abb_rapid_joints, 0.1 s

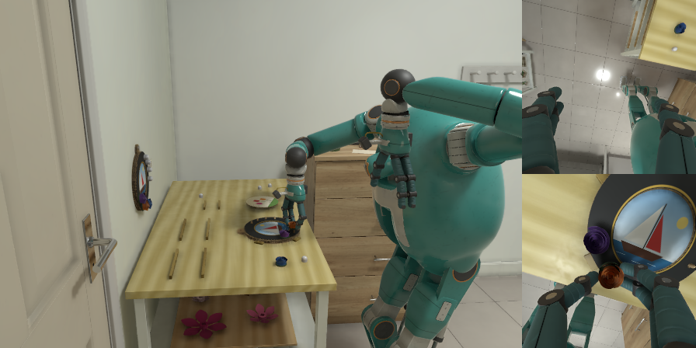R joints 61 47 -53 115 68 -99 147, 390 -138 48, 0 0 -100, 27 -96 0, 28, tips 0 -22 145, 12 23 147, -12 23 147. L joints 98 103 -60 128 -61 99 -38, 307 321 314, -1 0 -100, 0 -100 0, 126, tips 0 75 145, 12 -74 147, -12 -74 147. Torso joints 473. Base. Camera 786 1139 619, -20 -94 -28, -98 21 0
T_ROB_R: MoveAbsJ [60.5,47.0,-52.9,115.3,68.2,-99.3,146.8], vmax, fine, tool0;
T_ROB_R: g_MoveTo 28.2;
T_ROB_R: Set_thumb [0.0,-22.5,145.4];
T_ROB_R: Set_index [11.5,23.1,146.9];
T_ROB_R: Set_middle [-11.5,22.5,146.9];
T_ROB_L: MoveAbsJ [98.0,102.6,-60.2,127.7,-60.9,98.8,-38.0], vmax, fine, tool0;
T_ROB_L: g_MoveTo 126.1;
T_ROB_L: Set_thumb [0.0,75.1,145.4];
T_ROB_L: Set_index [11.5,-74.1,146.5];
T_ROB_L: Set_middle [-11.5,-74.1,146.5];
Set_torso [472.8];
Set_base [0.0,0.0,0.0];

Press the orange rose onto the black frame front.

T_ROB_R: MoveAbsJ [60.5,46.9,-53.1,115.1,68.1,-99.2,146.5], vmax, fine, tool0;
T_ROB_R: g_MoveTo 13.6;
T_ROB_R: Set_thumb [0.0,-10.7,141.5];
T_ROB_R: Set_index [11.5,14.0,144.6];
T_ROB_R: Set_middle [-11.5,13.3,144.5];
Set_base [0.1,0.1,0.0];
